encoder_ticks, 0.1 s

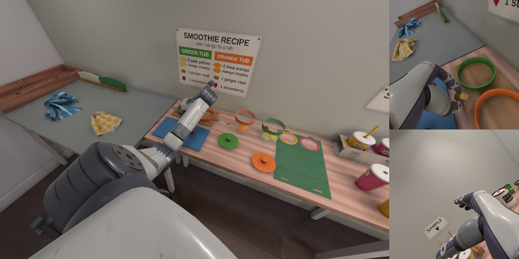R joints -10 26 44 131 -103 40 -134, 460 -388 355, 71 70 -2, 66 -66 36, 96, tips 15 -12 123, 21 106 124, 4 106 125, -13 107 122, -28 104 102. L joints 26 28 7 86 -22 -104 94, 534 574 71, 25 18 -95, 40 -91 -7, 23, tips 14 -25 126, 22 -54 125, 6 -72 126, -10 -40 66, -21 -39 60. Torso joints 665. Base. Head 48 45. Camera 104 61 598, 47 53 -71, 75 -67 0
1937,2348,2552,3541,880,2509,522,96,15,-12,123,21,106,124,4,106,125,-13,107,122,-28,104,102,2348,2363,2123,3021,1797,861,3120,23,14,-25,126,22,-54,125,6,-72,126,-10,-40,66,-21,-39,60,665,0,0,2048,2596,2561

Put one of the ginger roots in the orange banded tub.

1937,2348,2552,3541,879,2509,522,96,15,-12,123,21,106,124,4,106,125,-13,107,122,-28,104,102,2351,2371,2054,3057,1797,869,3083,8,14,-28,126,21,-51,125,6,-72,126,-10,-40,66,-21,-39,60,664,0,0,2048,2595,2561
